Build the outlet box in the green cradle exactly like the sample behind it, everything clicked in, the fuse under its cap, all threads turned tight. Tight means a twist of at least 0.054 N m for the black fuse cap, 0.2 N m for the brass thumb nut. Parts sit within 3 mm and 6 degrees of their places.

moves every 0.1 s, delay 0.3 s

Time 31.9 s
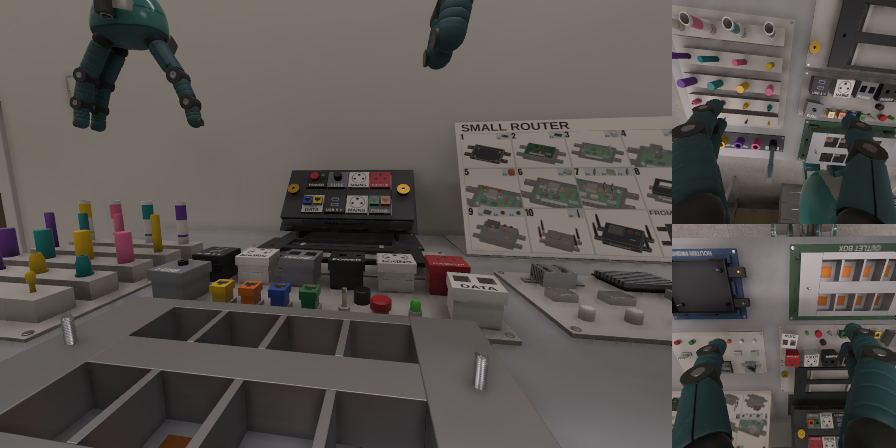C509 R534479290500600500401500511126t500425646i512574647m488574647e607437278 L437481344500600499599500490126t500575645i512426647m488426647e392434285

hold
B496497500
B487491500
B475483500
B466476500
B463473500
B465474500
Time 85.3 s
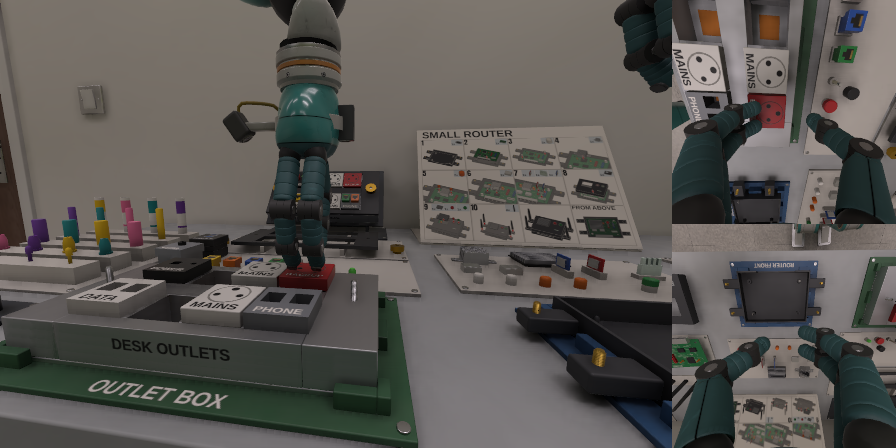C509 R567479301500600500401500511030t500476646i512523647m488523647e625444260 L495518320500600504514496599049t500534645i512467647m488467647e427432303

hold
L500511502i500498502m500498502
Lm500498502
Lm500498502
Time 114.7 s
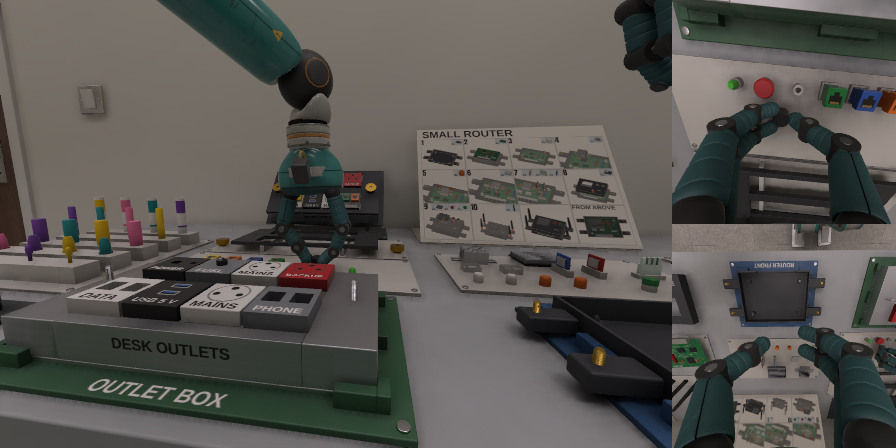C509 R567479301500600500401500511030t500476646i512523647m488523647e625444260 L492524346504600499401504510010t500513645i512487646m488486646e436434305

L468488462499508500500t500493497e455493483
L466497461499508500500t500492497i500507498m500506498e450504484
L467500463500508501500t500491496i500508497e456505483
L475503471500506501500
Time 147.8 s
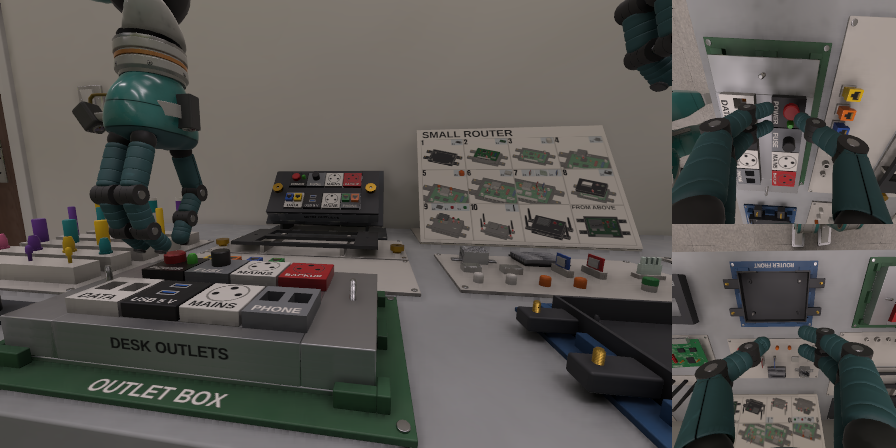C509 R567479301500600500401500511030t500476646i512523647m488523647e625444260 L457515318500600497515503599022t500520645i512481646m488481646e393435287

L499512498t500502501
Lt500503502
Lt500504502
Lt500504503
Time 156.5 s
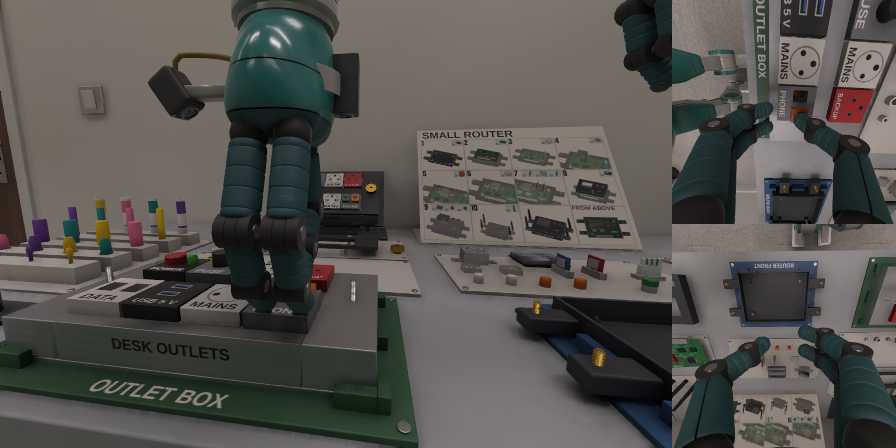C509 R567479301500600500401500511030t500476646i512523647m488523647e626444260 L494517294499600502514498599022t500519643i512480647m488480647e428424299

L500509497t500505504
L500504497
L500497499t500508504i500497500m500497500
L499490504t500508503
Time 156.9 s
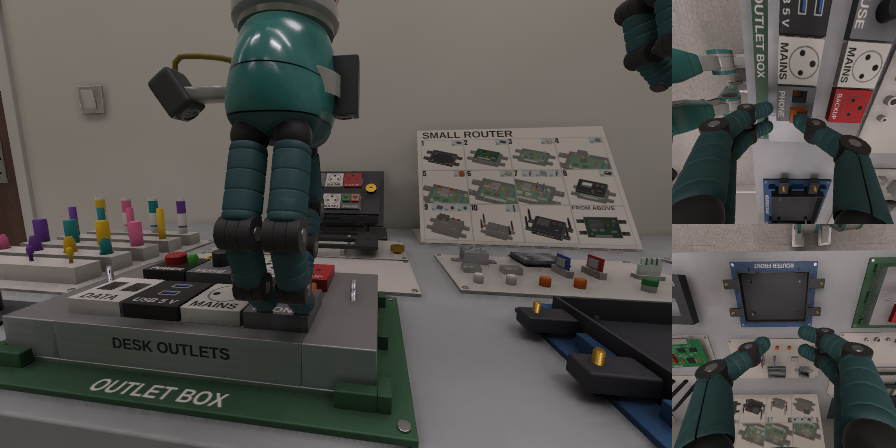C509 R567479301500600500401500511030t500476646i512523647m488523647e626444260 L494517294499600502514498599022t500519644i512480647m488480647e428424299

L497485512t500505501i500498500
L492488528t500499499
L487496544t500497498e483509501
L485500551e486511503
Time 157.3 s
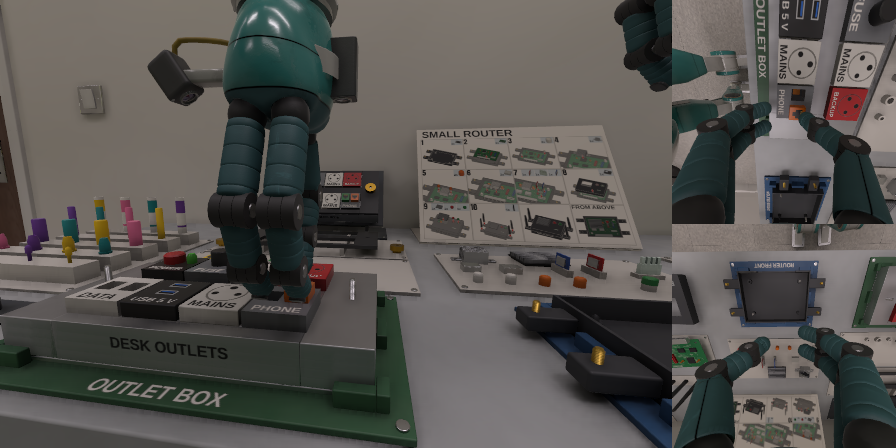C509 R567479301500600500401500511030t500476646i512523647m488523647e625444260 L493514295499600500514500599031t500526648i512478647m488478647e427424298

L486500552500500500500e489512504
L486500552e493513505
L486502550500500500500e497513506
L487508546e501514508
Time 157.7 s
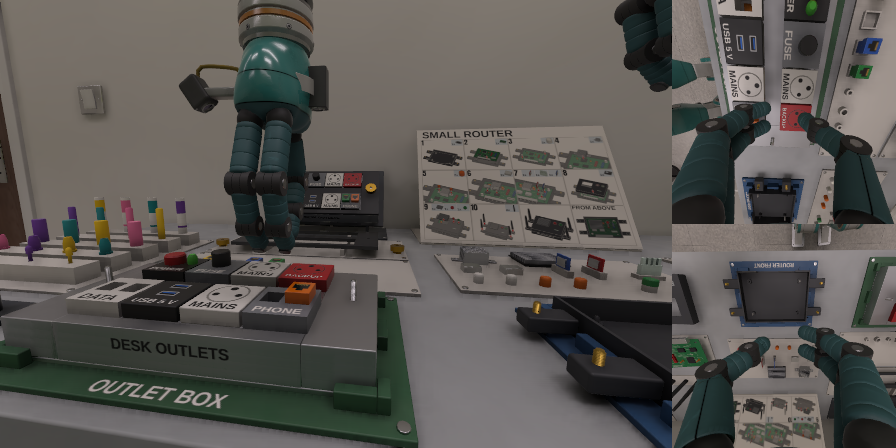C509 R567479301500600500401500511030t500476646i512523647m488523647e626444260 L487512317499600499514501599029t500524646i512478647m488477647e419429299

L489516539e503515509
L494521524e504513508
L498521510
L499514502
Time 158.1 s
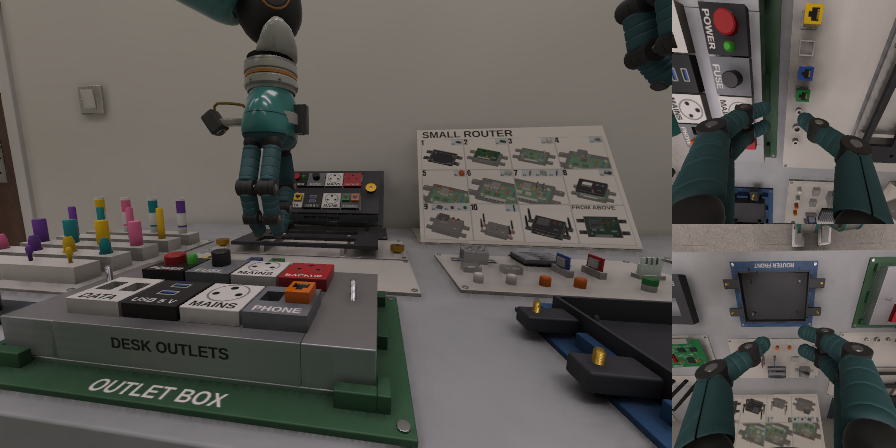C509 R567479301500600500401500511030t500476646i512523647m488523647e626444260 L481516337499600498514502599029t500524646i512478647m488477647e419435302

L500506500
hold
hold
L500500500
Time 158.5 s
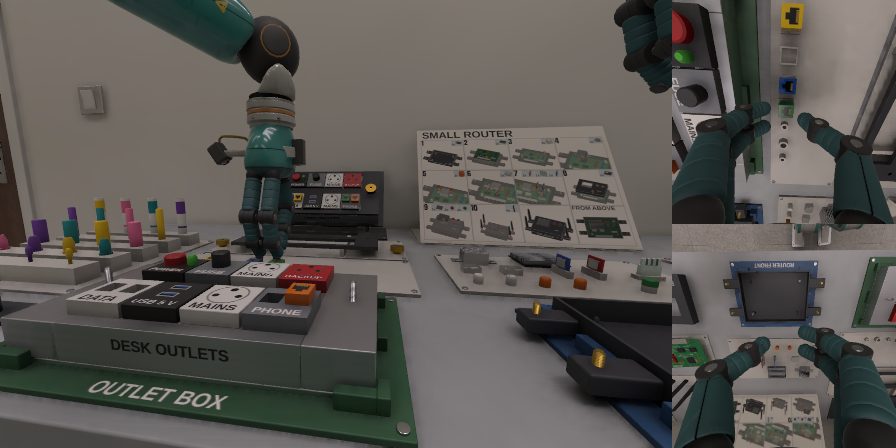C509 R567480301500600500401500511030t500476646i512523647m488523647e626444260 L480522340499600499514501599029t500524646i512478647m488477647e420439304

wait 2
L500501501500500499500
L499504502500501499500
L499508502
L500510501
L500510500
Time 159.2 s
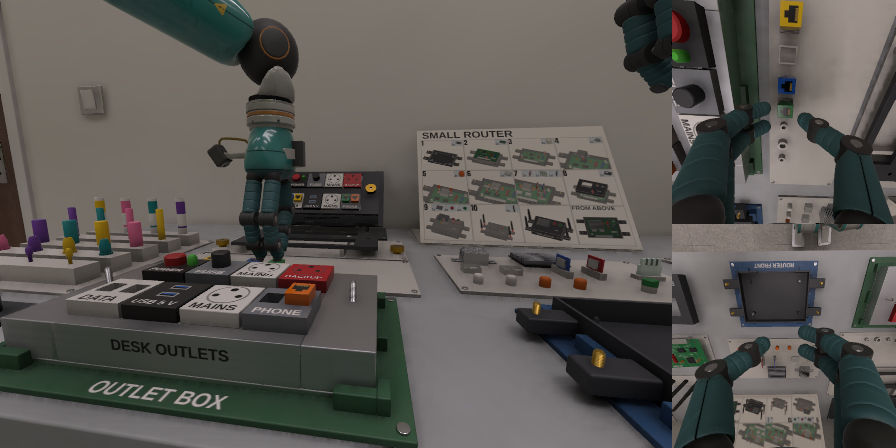C509 R567480301500600500401500511030t500476646i512523647m488523647e625444260 L480523340500600499515501599029t500524646i512478647m488477647e420439304

L500508500
hold
hold
Lt500495500i500504500m500504500
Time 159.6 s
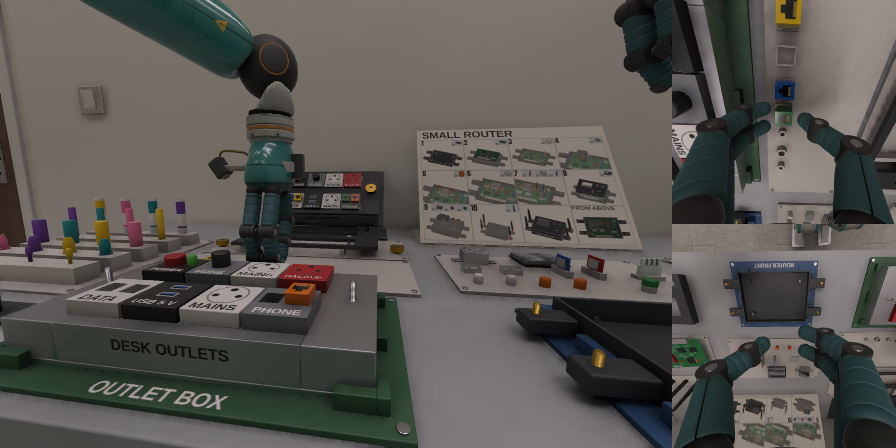C509 R567480301500600500401500511030t500476646i512523647m488523647e625444260 L480527340500600499515501599029t500524646i512478647m488477647e420441305

Li500505500m500505500
Lt500495500i500505500m500505500
Lt500495500i500505500m500505500
Lt500495500i500505500m500505500
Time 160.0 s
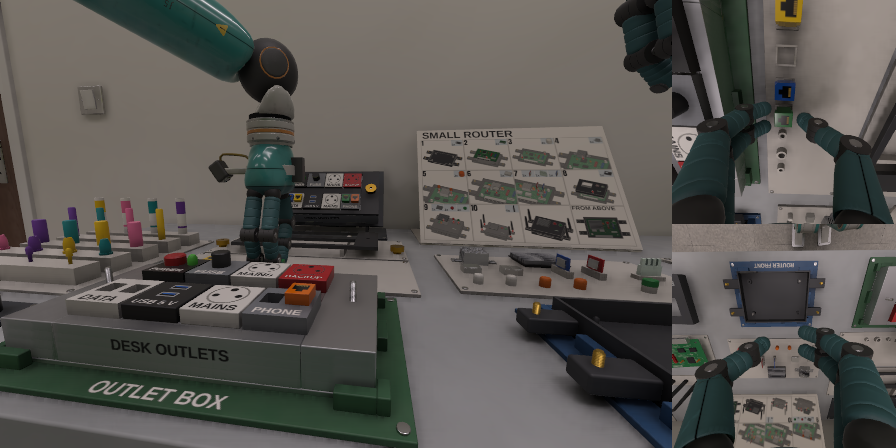C509 R567480301500600500401500511030t500476646i512523647m488523647e626444260 L480527340500600499515501599023t500521646i512480647m488480647e420441305

Lt500498499i500502499m500501499
Lt500495497i500504498m500504498
Lt500491496i500506497m500506497
L500498500m500507498
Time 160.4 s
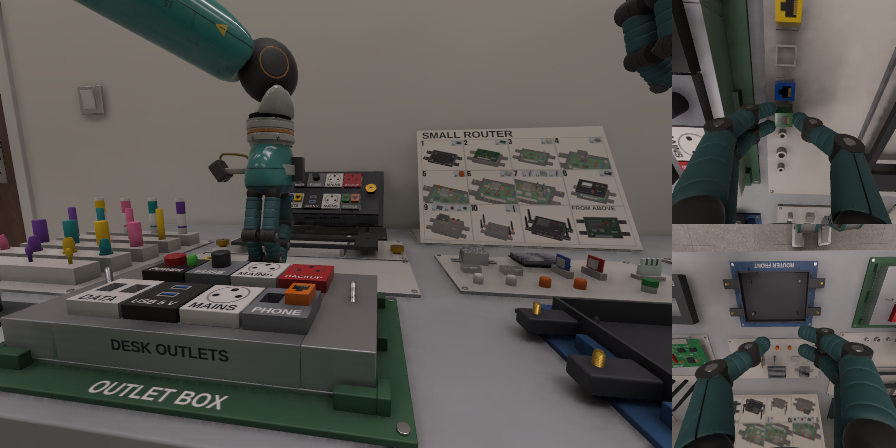C509 R567480301500600500401500511030t500476646i512523647m488523647e626444260 L480527340500600499515501599017t500517646i512484647m488483647e420441305

L500488499t500491497i500506498
L501476497
L503467488
L505464477
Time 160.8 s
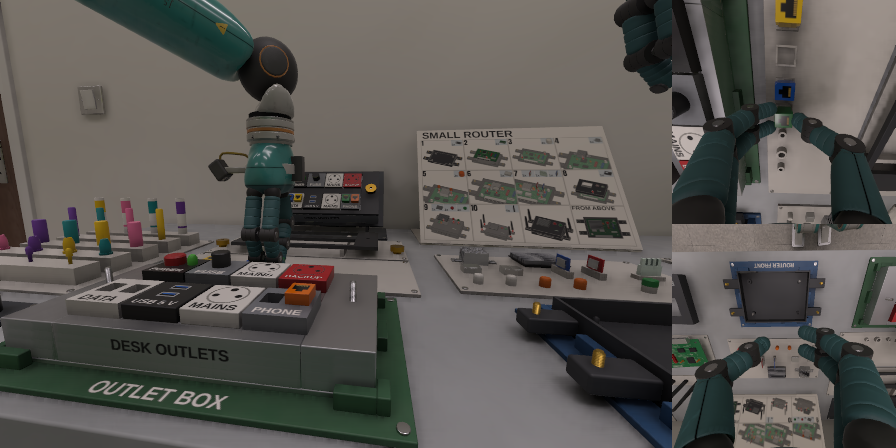C509 R567480301500600500401500511030t500476646i512523647m488523647e626444260 L480526340500600499515501599015t500516645i512484646m488484646e420441305

L507474464e495479487
L509487455e497481488
L510495451
L511499450
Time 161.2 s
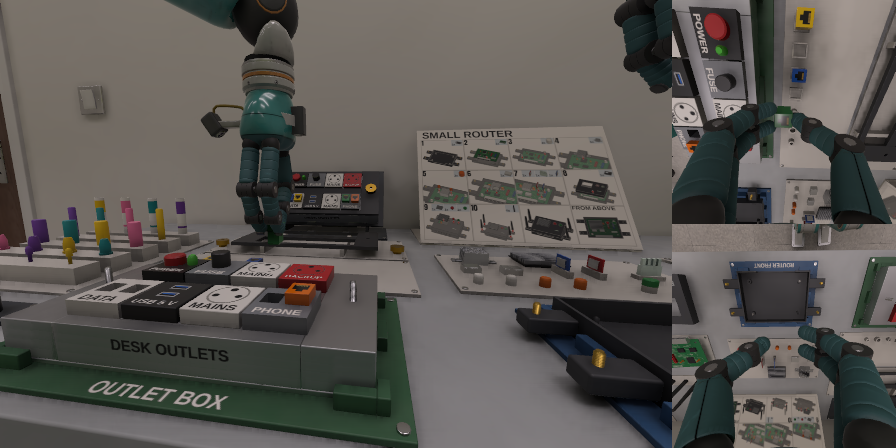C509 R567480301500600500401500511030t500476646i512523647m488523647e626444260 L482512333500600500515500599015t500516645i512484646m488484646e418435301

L511501450499499501500
L510501453
L507506467
L504511482e508497501
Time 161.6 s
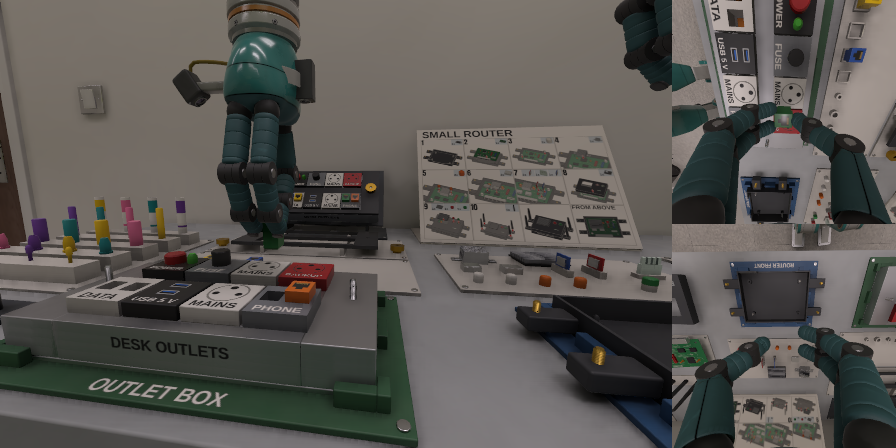C509 R567479301500600500401500511030t500476646i512523647m488523647e626444260 L487510309499600500515500599015t500516645i512484646m488484646e418426297

L502510493
L501505498
hold
hold
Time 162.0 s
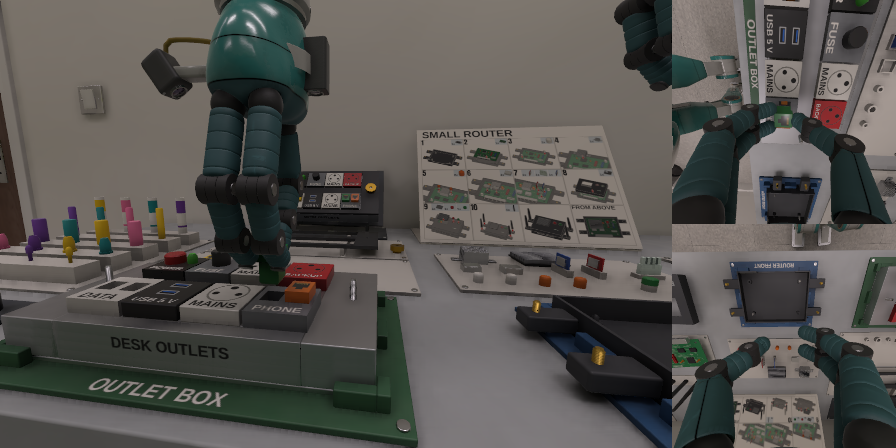C509 R567479301500600500401500511030t500476646i512523647m488523647e625444260 L489513299499600499514501599015t500516645i512484646m488484646e421425297

hold
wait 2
L499503502499502499500
L498506504498503499500
L498509503498502499500
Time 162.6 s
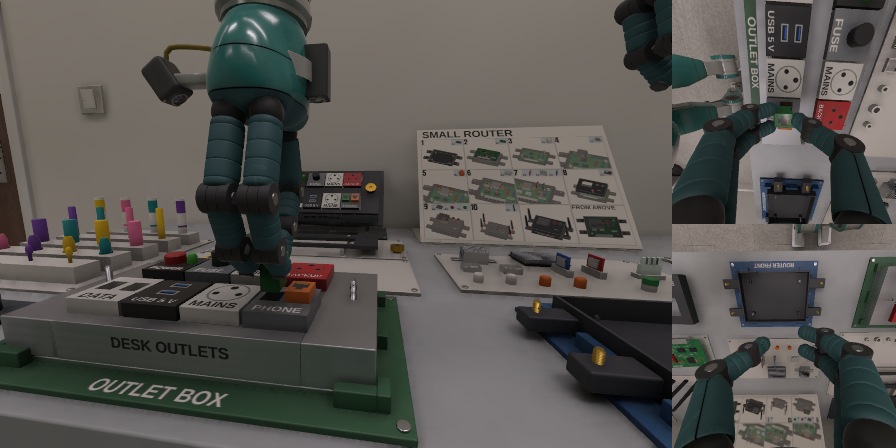C509 R567479301500600500401500511030t500476646i512523647m488523647e625444260 L489514299499600499514501599015t500516645i512484646m488484646e421425297

L500509501t500494498i500505499m500505498
L500505500t500498499i500502499m500502499
Lt500501500i500499500m500499500
L500500500t500502500i500498500m500498500
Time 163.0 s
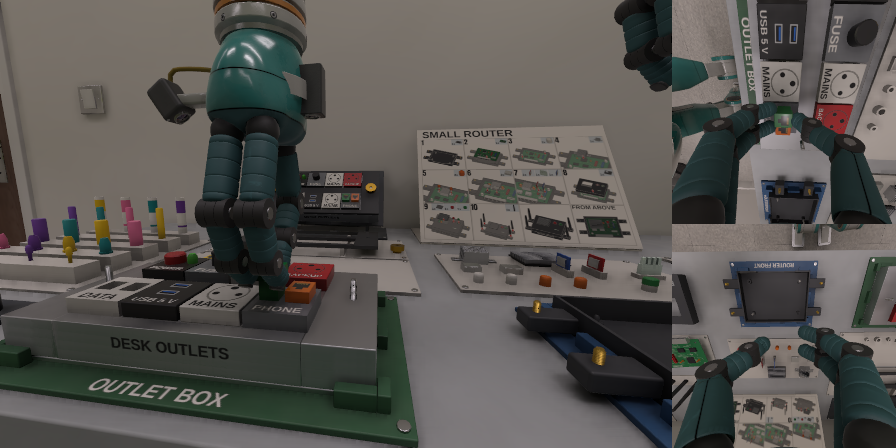C509 R567479301500600500401500511030t500476646i512523647m488523647e626444260 L489517300501600496517503598015t500516645i512484646m488484646e420427298

Lt500502500i500497500m500497500
Li500498500m500498500
L500499500t500501500i500499500
L500493499t500502500
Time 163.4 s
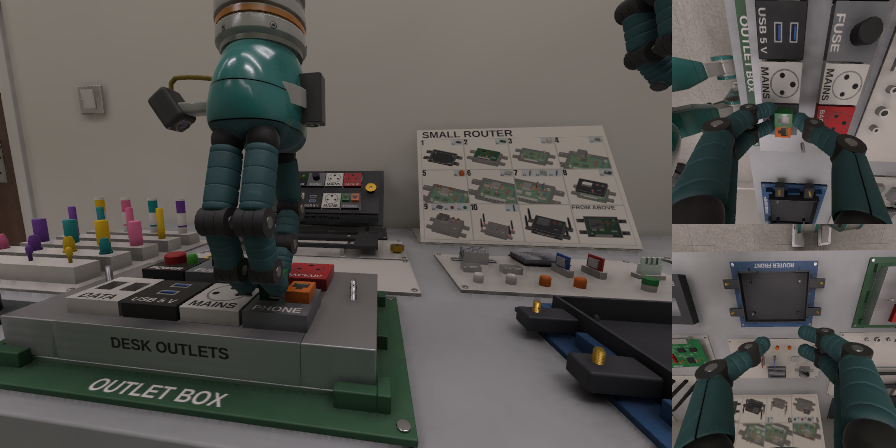C509 R567479301500600500401500511030t500476646i512523647m488523647e625444260 L489517300501600497517503598019t500518645i512482646m488482646e420428299

L499487496501500500500i500499500
L498491489502499501500
L498499484502497501500m500499500
L499507488
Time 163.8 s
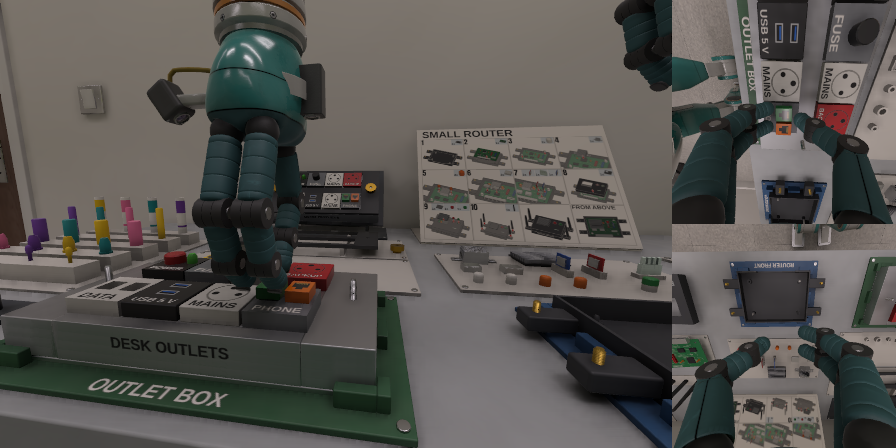C509 R567479301500600500401500511030t500476646i512523647m488523647e625444260 L488514299501600497517503598022t500520645i512481646m488481646e419426297

L499511495
L499513499
L500512500
L499512499
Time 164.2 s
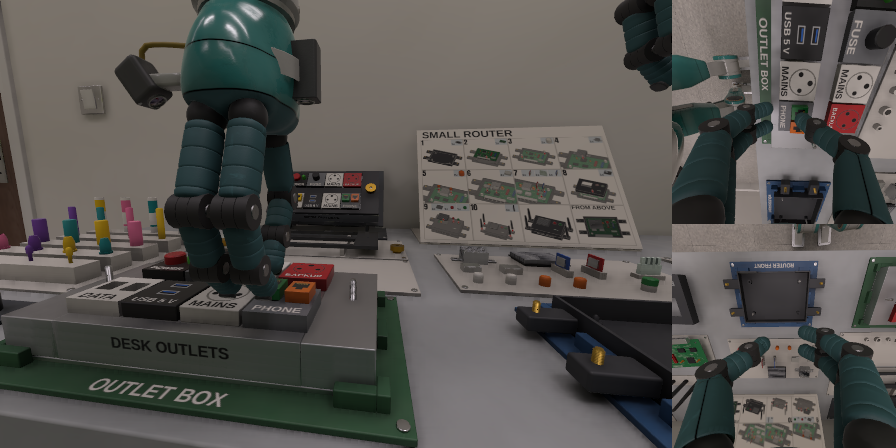C509 R567479301500600500401500511030t500476646i512523647m488523647e625444260 L488516294500600499515501599024t500521645i512480646m488480646e421425297

L499511498t500503502
Lt500504503
Lt500505504
L499509498
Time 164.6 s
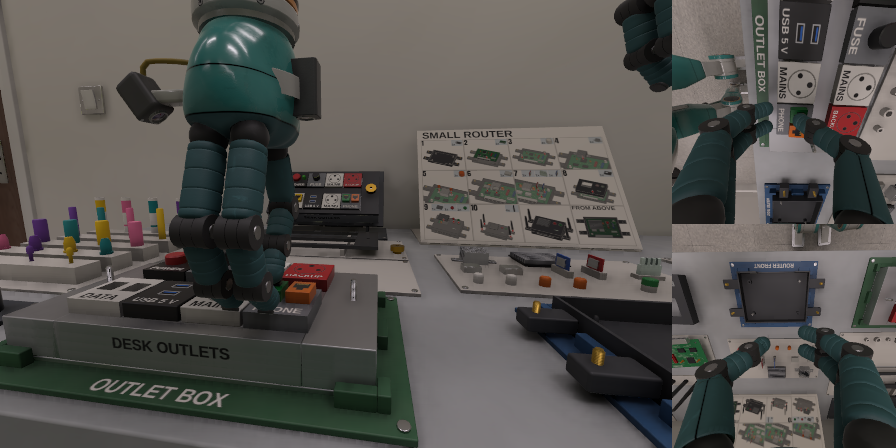C509 R567479301500600500401500511030t500476646i512523647m488523647e626444260 L488517295500600501515499599021t500518643i512480646m488480646e421426298

L499504498t500506505e502500501
L499498499t500509504i500497500m500498500
L498491504t500509503
L496485513t500508502m500498500
L490488529t500500499
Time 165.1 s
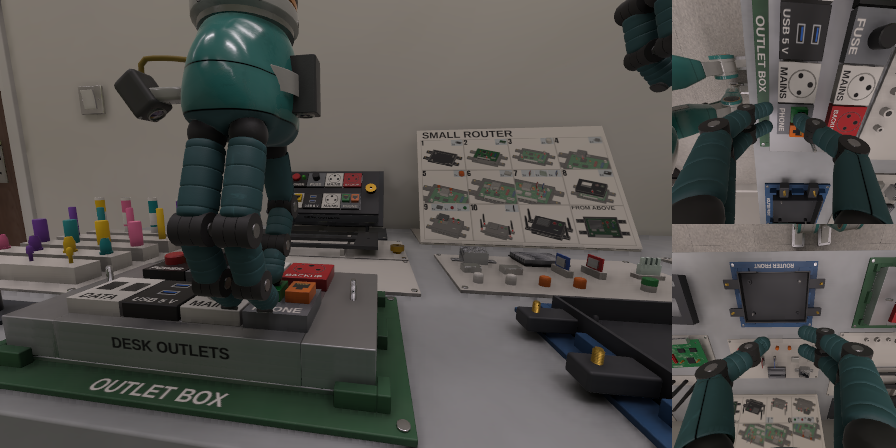C509 R567479301500600500401500511030t500476646i512523647m488523647e626444260 L488517295500600501515499599022t500519645i512480646m488480646e421425297

L485495544t500497498
L483500551t500496498e487511501
L483501552
L484500552
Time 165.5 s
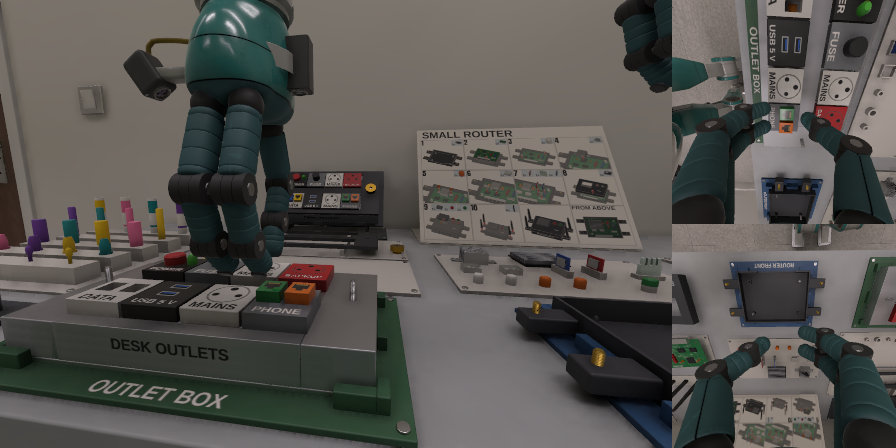C509 R567479301500600500401500511030t500476646i512523647m488523647e626444260 L485512304500600499515501599032t500527647i512477646m488478646e414427296

L484501551
L485508547
L487516540
L492522525e506511508
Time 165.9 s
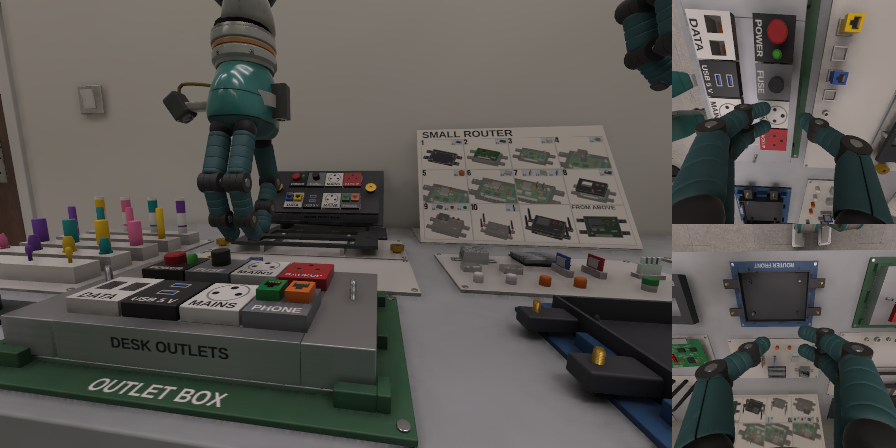C509 R567479301500600500401500511030t500476646i512523647m488523647e625444260 L477512326500600498515502599029t500524646i512477646m488478646e412433298

L497522510
L500513502
L500505500
hold
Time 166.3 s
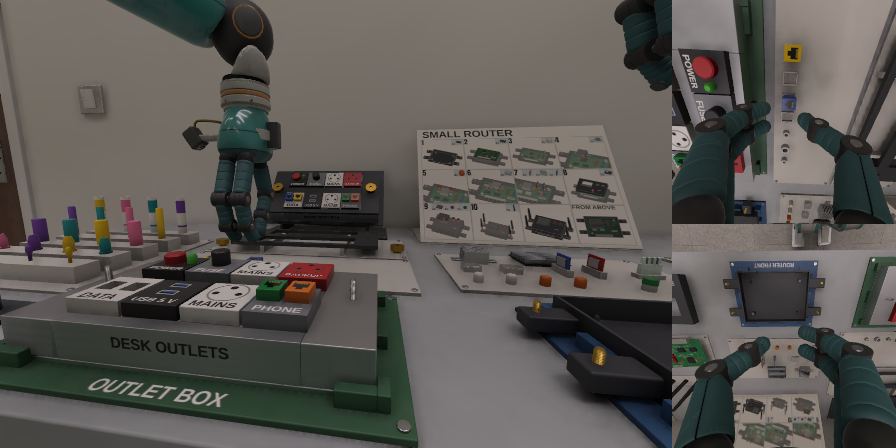C509 R567479301500600500401500511030t500476646i512523647m488523647e625444260 L472520341500600498515502599029t500524646i512477646m488478646e414438302

hold
hold
L500507501
L499513502
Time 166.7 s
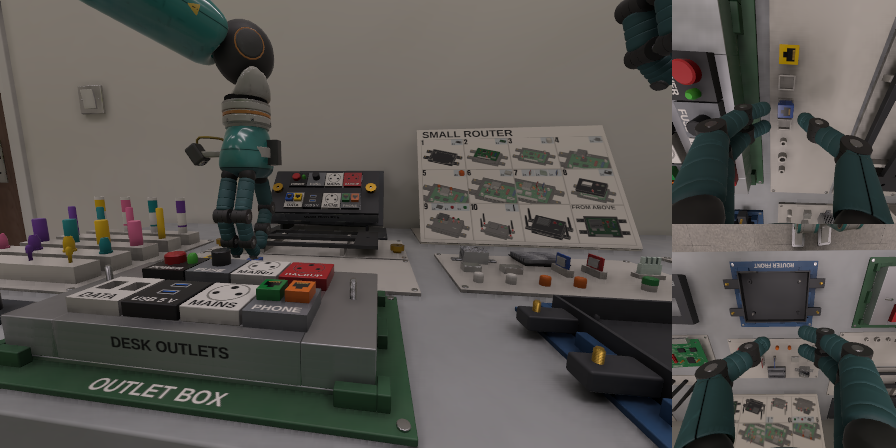C509 R567479301500600500401500511030t500476646i512523647m488523647e625444260 L472522341500600499515501599029t500524646i512477646m488478646e414439302

L499513502
L500508501
L500504500
L500501499501500500500
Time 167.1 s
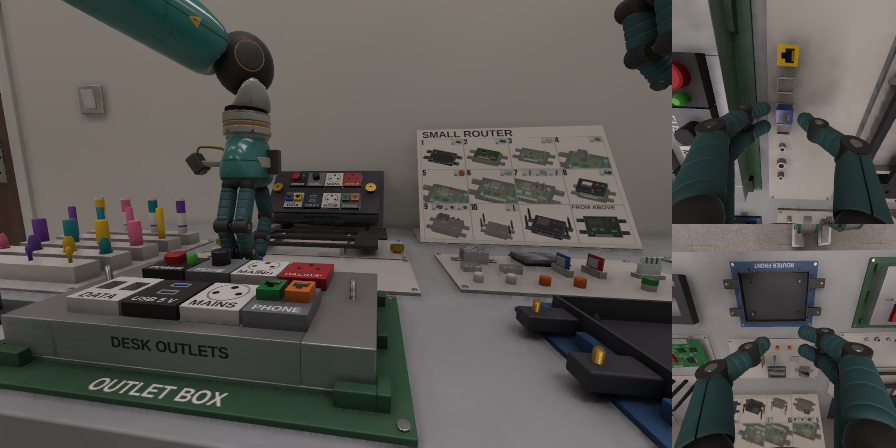C509 R567479301500600500401500511030t500476646i512523647m488523647e625444260 L472526342500600499515501599029t500524646i512477646m488478646e414441303

hold
Lt500495500i500504500m500504500
Lt500494500i500510500m500505500
Lt500494500i500505500
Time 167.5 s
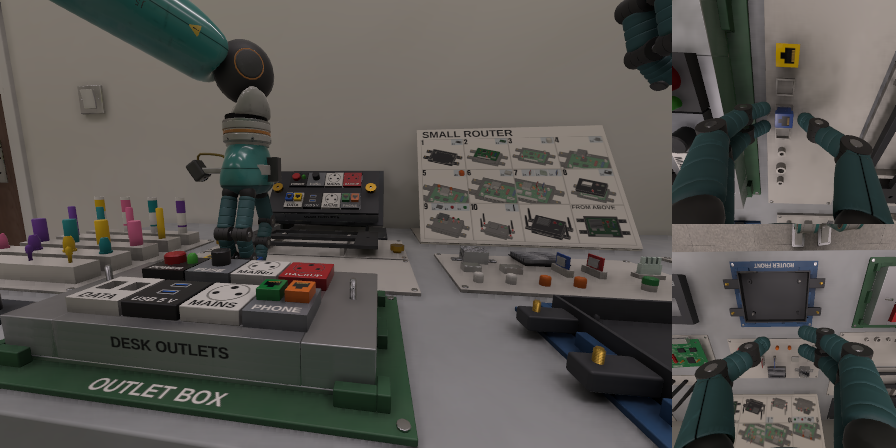C509 R567479301500600500401500511030t500476646i512523647m488523647e625444260 L472527342500600500515500599029t500524646i512477646m488478646e414441303

Lt500494500i500505500m500505500
Li500504500m500505500
Lt500498499i500501500m500501500
Lt500495498i500504499m500502499
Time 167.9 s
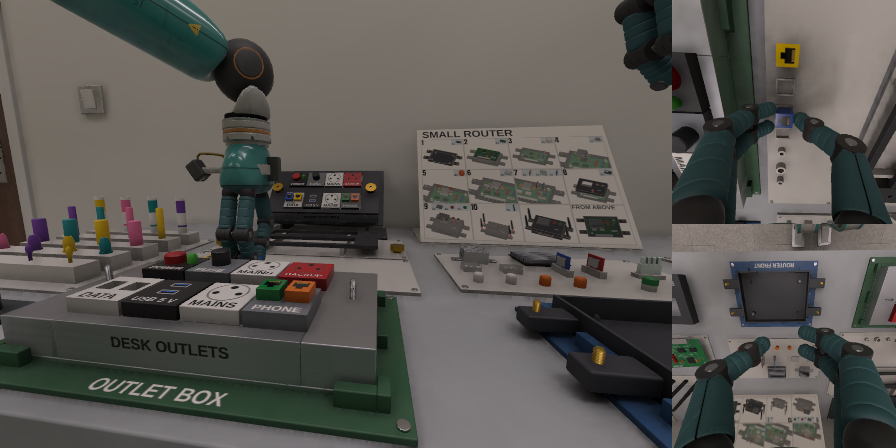C509 R567479301500600500401500511030t500476646i512523647m488523647e625444260 L472527342500600500515500599019t500518646i512483647m488482646e414441303

Lt500491496i500506497m500505497
L500499500t500490496i500508497m500507497
L500489500
L499476498t500490496i500508497m500507498
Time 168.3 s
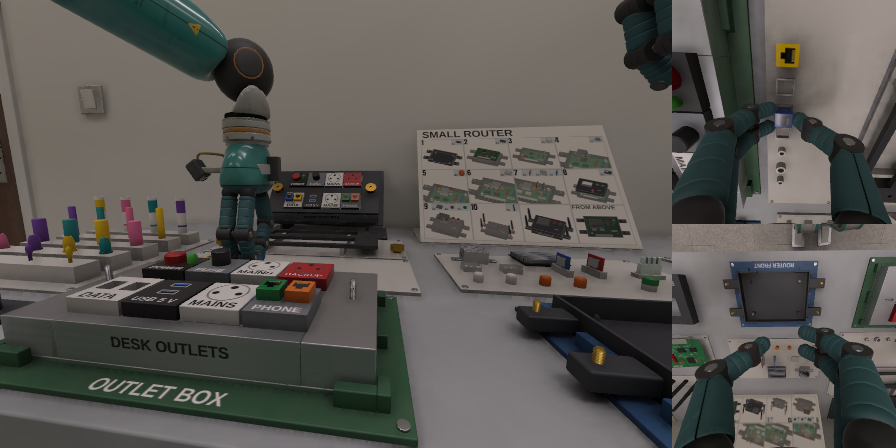C509 R567479301500600500401500511030t500476646i512523647m488523647e625444260 L472527342500600500515500599016t500516646i512484647m488483646e414441303

L495466490
L490463480
L485473468e476484479
L481486459499500500500e471488476
